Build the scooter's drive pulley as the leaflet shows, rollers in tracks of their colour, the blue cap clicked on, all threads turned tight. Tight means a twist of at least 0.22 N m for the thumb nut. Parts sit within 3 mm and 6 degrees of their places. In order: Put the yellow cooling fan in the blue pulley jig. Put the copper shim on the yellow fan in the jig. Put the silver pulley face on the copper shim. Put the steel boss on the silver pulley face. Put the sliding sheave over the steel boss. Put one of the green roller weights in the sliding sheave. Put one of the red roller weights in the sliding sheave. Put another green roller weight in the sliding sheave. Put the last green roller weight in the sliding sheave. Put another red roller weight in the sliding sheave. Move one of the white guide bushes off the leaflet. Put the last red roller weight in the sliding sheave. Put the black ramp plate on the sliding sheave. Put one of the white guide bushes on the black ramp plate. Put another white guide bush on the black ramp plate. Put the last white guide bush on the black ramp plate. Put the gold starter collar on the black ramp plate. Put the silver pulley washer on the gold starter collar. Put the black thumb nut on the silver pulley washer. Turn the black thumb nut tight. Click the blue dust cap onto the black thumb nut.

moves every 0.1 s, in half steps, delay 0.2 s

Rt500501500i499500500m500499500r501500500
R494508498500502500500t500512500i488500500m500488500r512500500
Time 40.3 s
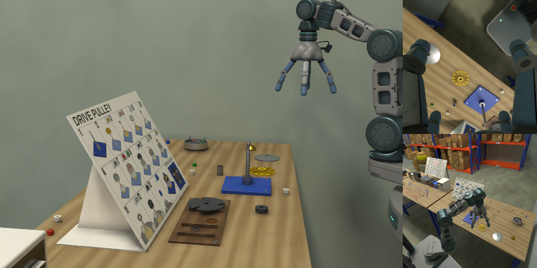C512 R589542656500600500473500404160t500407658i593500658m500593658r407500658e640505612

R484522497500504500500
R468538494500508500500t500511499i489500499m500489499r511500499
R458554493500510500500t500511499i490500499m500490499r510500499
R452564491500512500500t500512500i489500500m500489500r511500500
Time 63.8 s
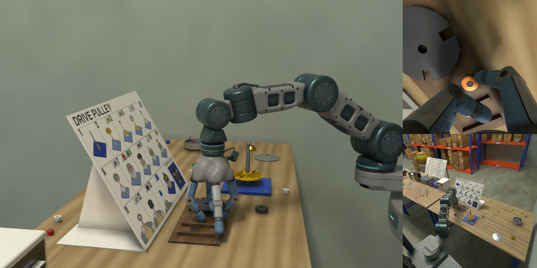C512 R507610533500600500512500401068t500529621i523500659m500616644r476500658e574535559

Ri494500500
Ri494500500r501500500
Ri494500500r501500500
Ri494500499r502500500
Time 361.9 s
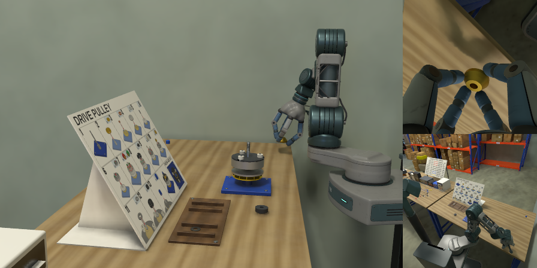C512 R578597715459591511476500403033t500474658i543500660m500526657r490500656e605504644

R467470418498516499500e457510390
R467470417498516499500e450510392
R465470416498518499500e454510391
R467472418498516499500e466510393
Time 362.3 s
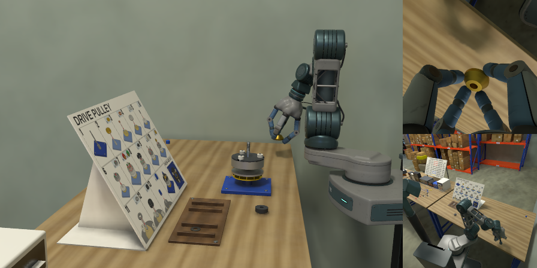C512 R572591698461591516464500407033t500474658i543500660m500526657r490500656e596506621

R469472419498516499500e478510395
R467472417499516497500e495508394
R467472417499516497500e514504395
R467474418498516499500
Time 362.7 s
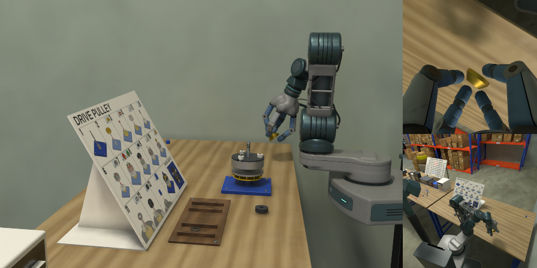C512 R564585681463591520453500412033t500474658i535500659m500526657r497500653e590509598

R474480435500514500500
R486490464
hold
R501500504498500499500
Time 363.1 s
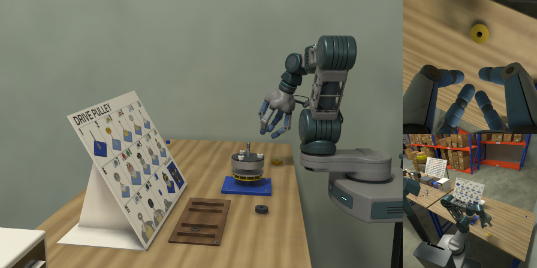C512 R558581665466591524444501417033t500474658i533500658m500526657r499500651e596511582

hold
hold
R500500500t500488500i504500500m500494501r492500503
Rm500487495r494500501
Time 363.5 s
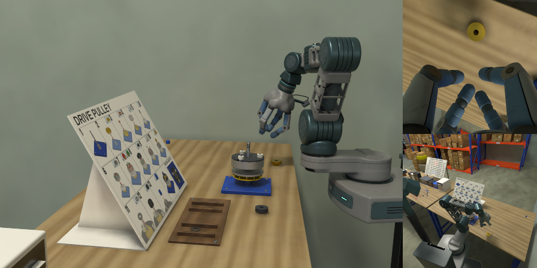C512 R558580665466591524443500418033t500474658i533500658m500526657r499500651e596511583

Rt500488500m500487495r494500501
Ri501500499m500487494r494500500
Rm500488493r494500500
Rm500488493r494500500
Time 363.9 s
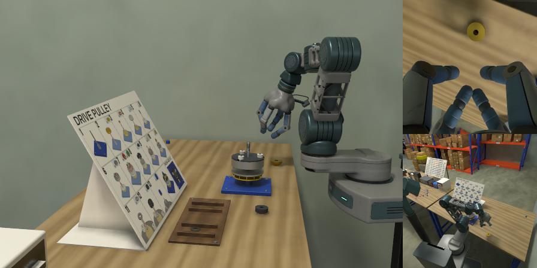C512 R558580665466591524443500418035t500461658i537500658m500515654r492500653e595511583

Rm500488493r493500501
Rm500489492r492500501
Rm500489492r491500502
Rm500490491r491500502
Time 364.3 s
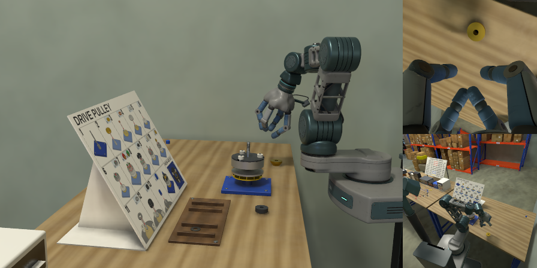C512 R558580665466591524443500418024t500459658i536500657m500502647r483500654e596511583

Rm500490491r490500502
Rm500491491r490500502
Rm500491490r490500501
R499500502498500499500m500492491r492500501
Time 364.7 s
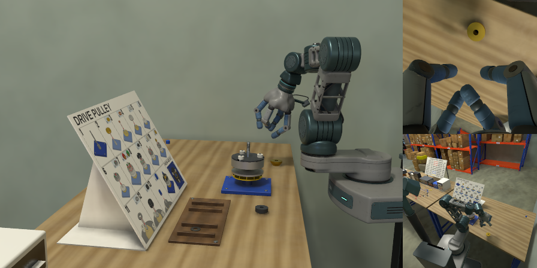C512 R558580665466591524443500418012t500459658i536500657m500490637r472500656e596511583

R500502506494500500500m500493491
R503506511490498499500m500493491
R503510516485498500500m500494491e489474555
R502512520482496498500m500496493e491472564
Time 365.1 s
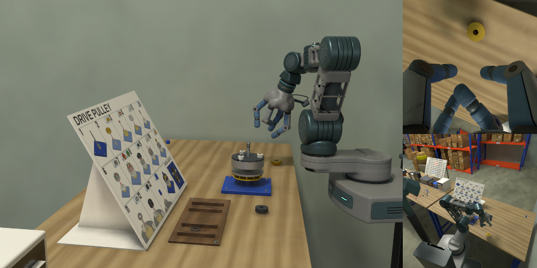C512 R558581666466592521443498418003t500459658i536500657m500481626r464500657e595509586

R502514520479496500500m500498494
R503514518481496500500m500499495
R503512518481496500500m500499496
R505512516481494500500m500500496
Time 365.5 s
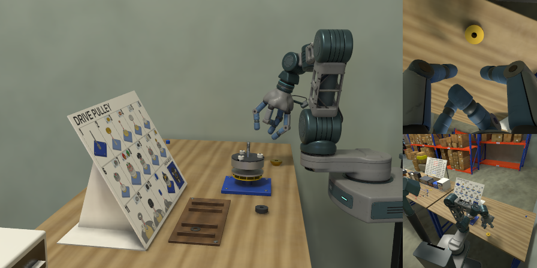C512 R559584669466594508446487417000t500459658i536500657m500476617r463500657e593505600

R505512518481494500500m500500496
R505514516481494500500m500500496
R506514514481494500500m500500496
R506514514481494500500m500500496
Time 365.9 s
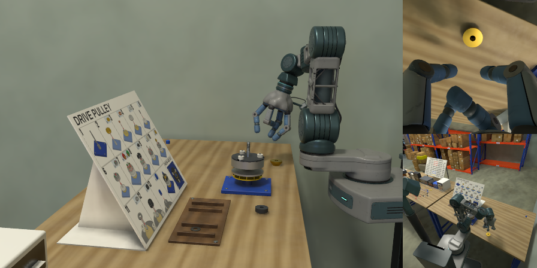C512 R560586673466594493449476418000t500459658i536500657m500476612r463500657e593503615

R508514515481494500500m500500496
R508516513481494500500m500500496
R509514511482494503500m500500496
R510514509482494503500m500500496
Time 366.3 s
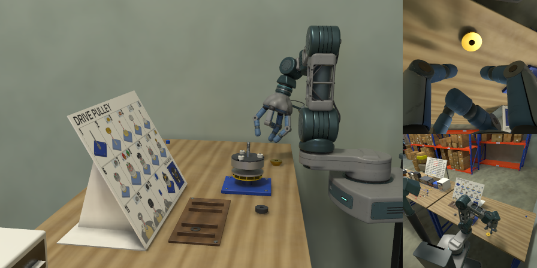C512 R562589675467592479452464420000t500459658i536500657m500476608r463500657e594503630

R510516507480494502500m500500496
R513516506480494502500m500500496
R513514504482494503500m500501496
R514514502482494503500m500501496
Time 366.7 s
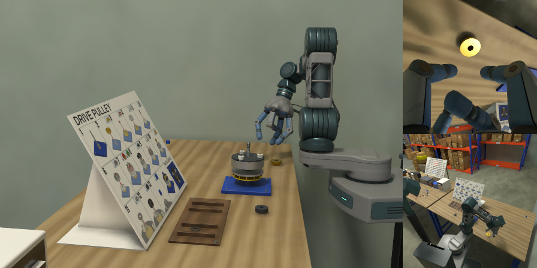C512 R564592677467588465457453423000t500459658i536500657m500476603r463500657e596504643

R513514500480494502500
R513512498480492502500
R514512496482492503500
R514512494482492503500
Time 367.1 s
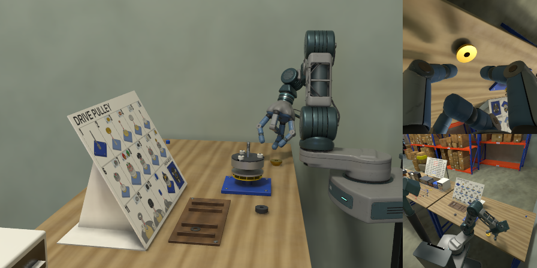C512 R566595676467581452461442428000t500459658i536500657m500477599r463500657e599507655

R515510492482492503500
R513508493484494503500
R508506494489496503500
R506504495493496502500
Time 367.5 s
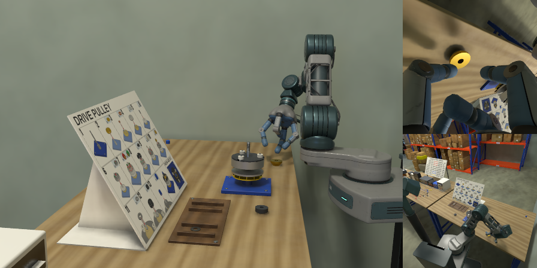C512 R570597675469574440467433434000t500459658i536500657m500477598r463500657e601510665

hold
hold
hold
Rt500506503
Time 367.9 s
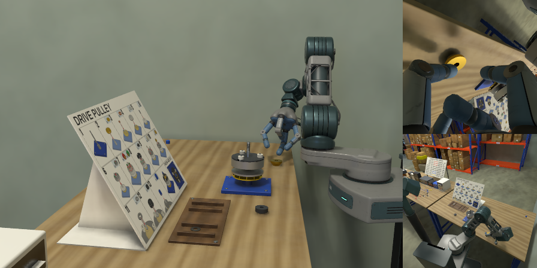C512 R570598674469571437469429436000t500459658i536500657m500477598r463500657e602511667

hold
Rt500516497
Rt500520493
Rt500520492
Rt500519490
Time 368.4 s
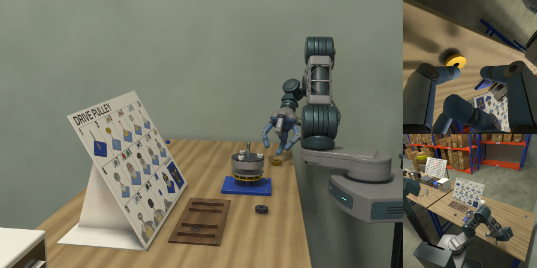C512 R570598674469571437469429436000t500471658i536500657m500477598r463500657e602511667

Rt500517490
Rt500515491
Rt500513492
Rt500512493
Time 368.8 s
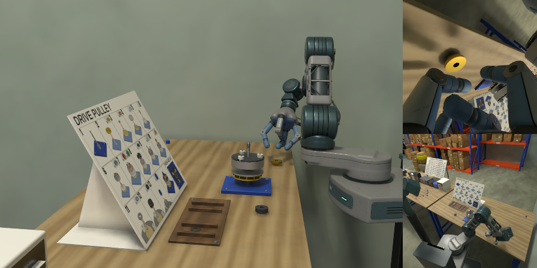C512 R570598674469571437469429436000t500496646i536500657m500477598r463500657e602511667

Rt500511493
Rt500511492
Rt500510492
R501510503t500510491
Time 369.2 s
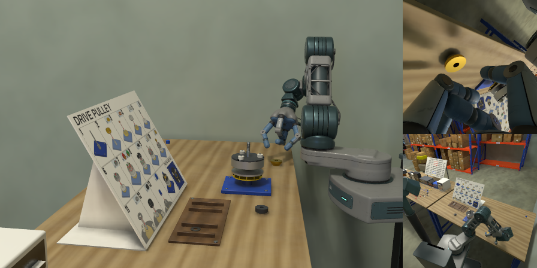C512 R570598674469571437469429436000t500511637i536500657m500477598r463500657e602511667

R503528505t500510491
R501542504501500498500t500510491
R501546503t500509491
R499542502503500499500t500509491m500497500
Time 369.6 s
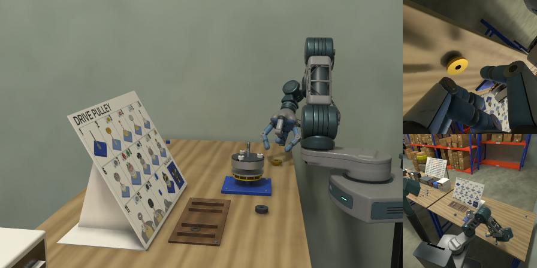C512 R571601675469571436469429437000t500517631i536500657m500479597r463500657e601513669

R499532502t500509491
R500520500t500509491m500496500
R500512500503500499500m500496499
R500508500
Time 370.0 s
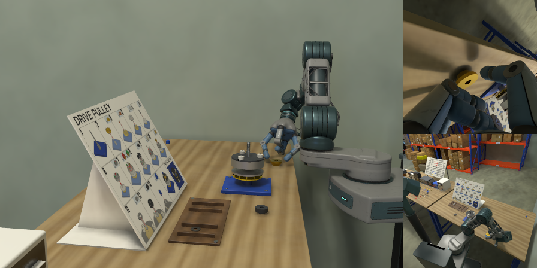C512 R571609675469571437469430436000t500520629i536500657m500481596r463500657e600516670

R500506500m500496499
hold
hold
hold
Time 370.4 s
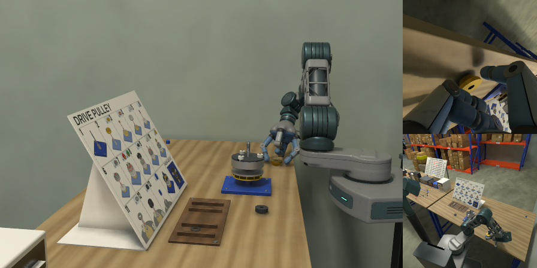C512 R571611675469572437468430436000t500521628i536500657m500482596r463500657e600516670

R499502497
R497504497m500496498
Rm500496499
hold
R501500498m500496499
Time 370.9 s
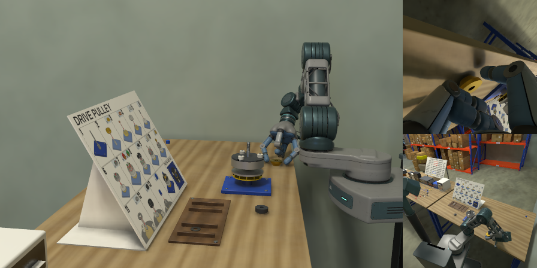C512 R571612675469572437468430436000t500522628i536500657m500482596r463500657e600516670

hold
R500500500
Ri495500501r505500501
hold
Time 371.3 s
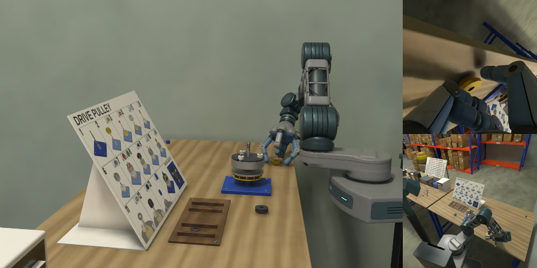C512 R571612674469572437468430436000t500522627i536500657m500482595r463500657e599516669

Ri495500501m500496499r505500501
Ri495500501r505500501
Ri495500501r505500501
Ri494500500r506500500
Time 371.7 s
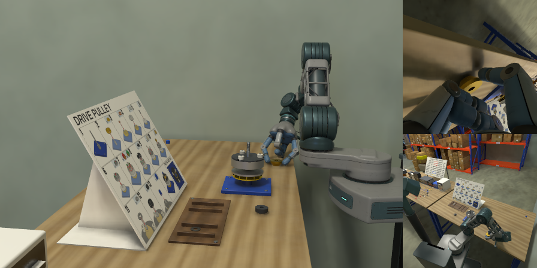C512 R571612675469572437468430436000t500522627i531500658m500482595r469500659e599516670

Ri494500500r507500499
Ri493500499r508500498
Ri492500499
Rr508500498
hold
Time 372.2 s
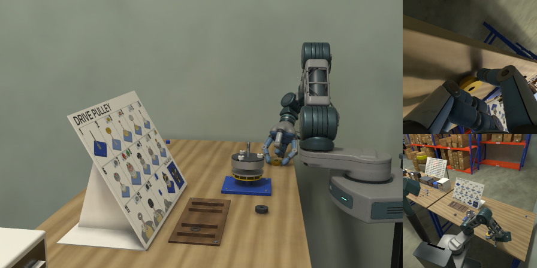C512 R571612675470572437468430436000t500522627i529500660m500482595r471500660e600516670

Rm500496499
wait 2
R500498500
R500494500
R499488497
R501480498
R500474500
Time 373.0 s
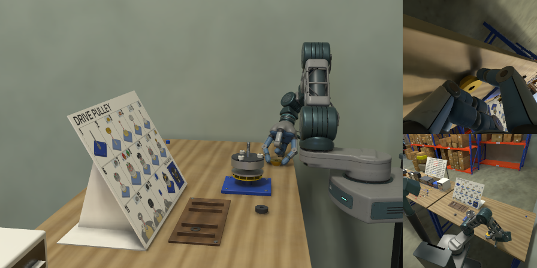C512 R570610674470572437468430436000t500522627i529500661m500482595r471500660e600515669

R502472501
R502482501
R500492500
hold
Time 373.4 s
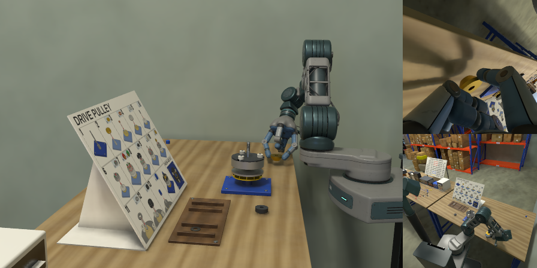C512 R571606674470572438468431435000t500522627i529500661m500482595r471500660e600513667

hold
hold
R498498506507500498500
R493498515515500492500
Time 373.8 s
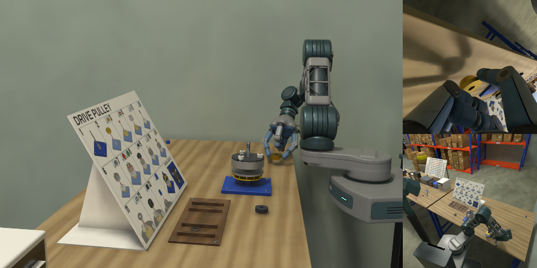C512 R570605674470572437468430436000t500523627i529500661m500482595r471500660e600513668

R489496522524500489500
R488496526532500485500
R487494527536500484500
R485494527537500482500
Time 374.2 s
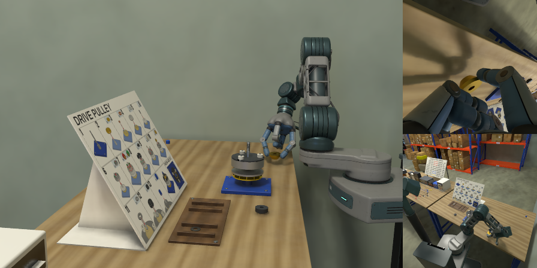C512 R569605679475583450463444426000t500523627i529500661m500482595r471500660e596510659

R485496527537500482500
R486496525537500482500
R487496523537500482500
R487496523537500482500
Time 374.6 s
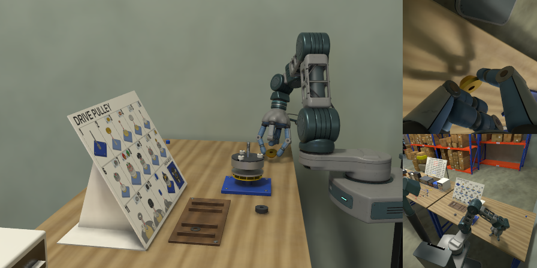C512 R566605685486595472458469415000t500523627i529500661m500482595r471500660e590507644

R487498523538500480500
R487498521538500480500
R488498519537500482500
R488500519537500482500
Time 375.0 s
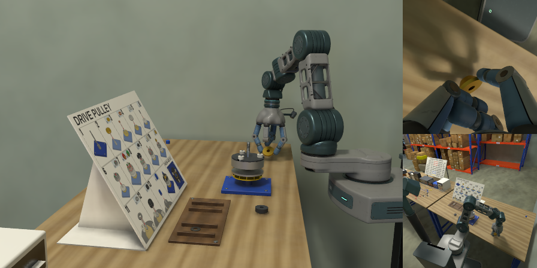C512 R564605691499600497455497410000t500523627i529500661m500482595r471500660e587506633

R488500517538500480500
R489502515538500480500
R489502515537500482500
R490502513537500482500
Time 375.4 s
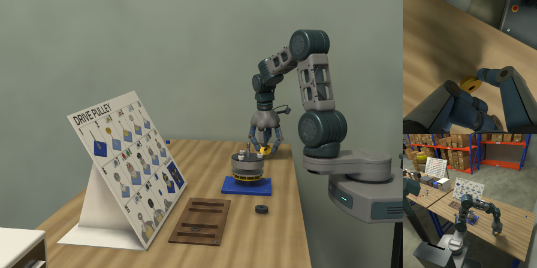C512 R562605695511597523457525413000t500523627i529500661m500482595r471500660e583506626

R490502513537500482500
R490502512537500482500
R491504510537500482500
R491504510537500482500
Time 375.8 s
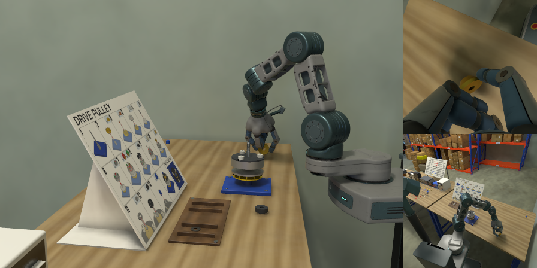C512 R561605699523586546462551423000t500523627i529500661m500482595r471500660e577508622

R491506508538500480500
R494506506538500480500
R494506505537500482500
R494504505534498483500
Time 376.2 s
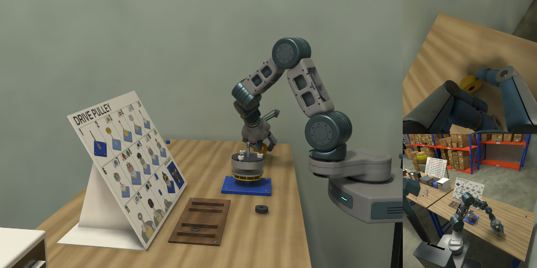C512 R559606701533568566470574439000t500523627i529500661m500482595r472500660e566514621

R495504503529498486500
R497504501522500490500
R498502499513500493500
hold
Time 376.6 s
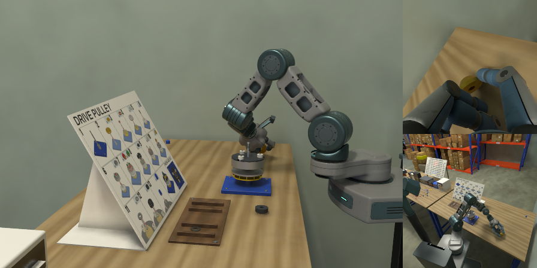C512 R559606702538549578478587456000t500523627i529500661m500482595r472500660e556522621

hold
R505506506
R508514513
R507514513497500501500
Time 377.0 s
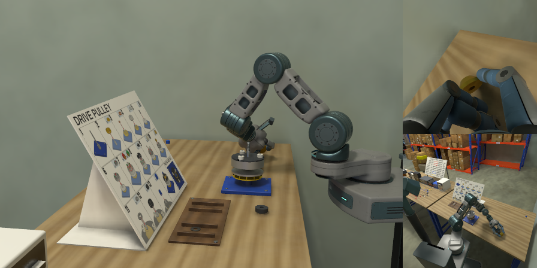C512 R559606703539547579479588458000t500523627i529500661m500482595r472500660e555524621

R503510505
R503504499497500501500
R501504498497500501500
R499502497497500501500
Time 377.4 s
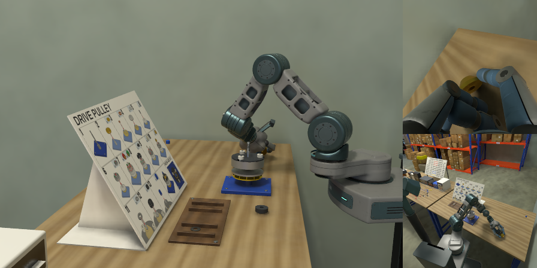C512 R560609704539548578479587456000t500523627i529500661m500482595r472500660e555524623

R497502495495500503500
R496500492495500503500
R498500493495500503500
R496502492492500504500
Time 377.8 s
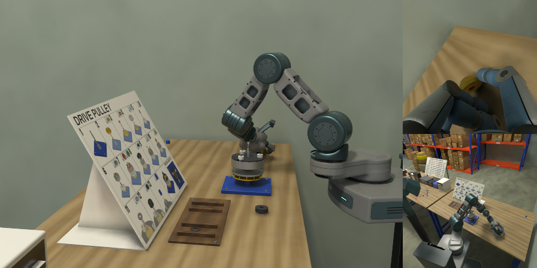C512 R559609703538551577477586454000t500523627i529500661m500482595r472500660e556523622

R496502492492500504500
R497502495492500504500
R497504497492500504500
hold
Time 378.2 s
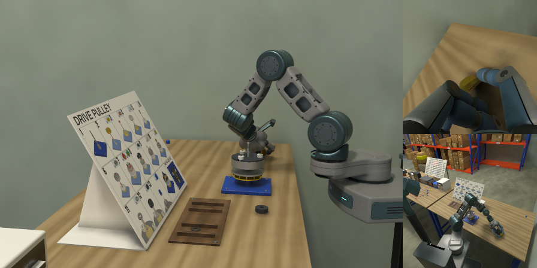C512 R558610702537556574475583450000t500523627i529500661m500482595r472500660e558521622

hold
R499502497498500499500
R497504495496500501500
R497504495
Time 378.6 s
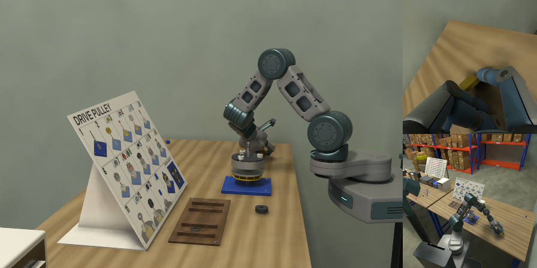C512 R558610701536558573474582448000t500523627i529500661m500482595r472500660e558520622

R497504495495500503500
R497504495495500503500
R497504495495500503500
R497504495492500504500
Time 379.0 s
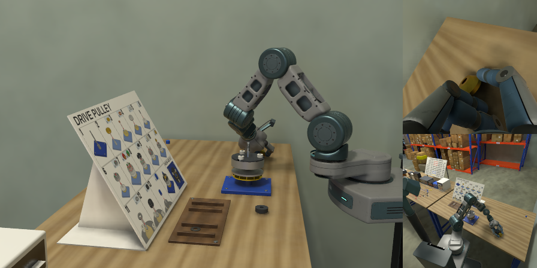C512 R558611700535561571473579445000t500523627i529500661m500482595r472500660e559519621

R499502496492500504500
R501502498495500503500
hold
hold
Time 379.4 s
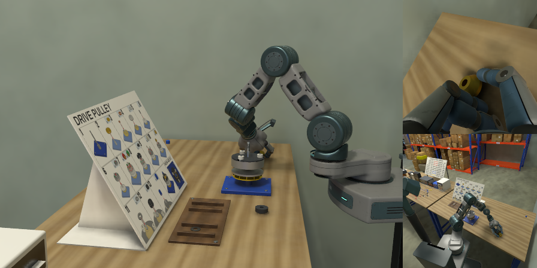C512 R557612699534565569471576442000t500523627i529500661m500482595r472500660e561518621

Ri507500500m500496499r494500500
Ri506500500r495500499
Ri505500499r495500499
Ri507500500m500496499r493500500
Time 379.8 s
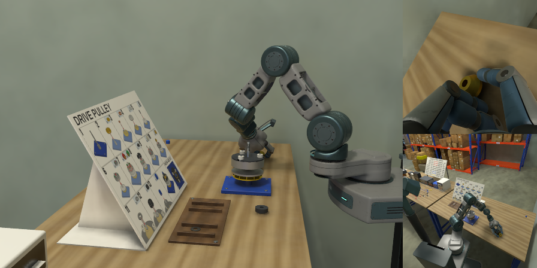C512 R557612699534565568471576442000t500523627i532500661m500482594r468500660e561518622

Rr495500501
Ri503500499r496500500
Ri502500499r498500499
Ri501500499
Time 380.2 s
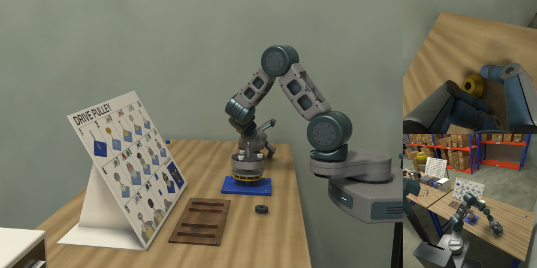C512 R557612699534565568471576442000t500523627i538500660m500482594r462500659e561518622

Ri501500499r499500499
Ri501500499r499500499
Ri500500498
Rr500500499
hold
R500498500m500495499
R500494500
R499490497495500503500
R497488495485502508500
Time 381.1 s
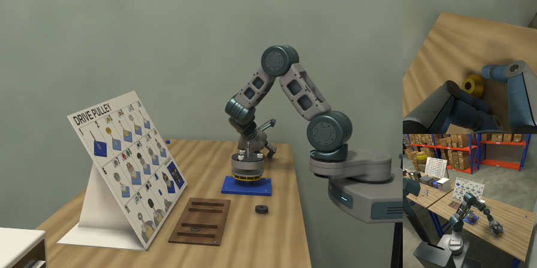C512 R557612699534565568471576442000t500523627i539500658m500482594r462500658e561518621

R497484491472504514500
R493478489462502522500
R492472491455498524500
R493466496451492524500
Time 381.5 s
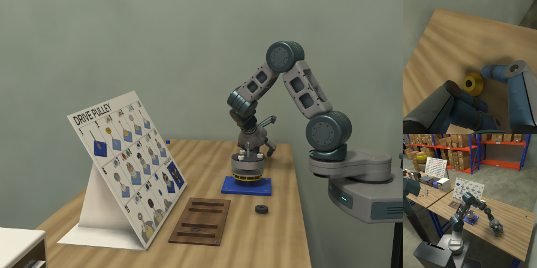C512 R556609697529576559465565433000t500523627i539500658m500482594r462500658e570511621

R494462505449486522500
R498462514452480521500
R500466521453474517500
R502470526456468514500
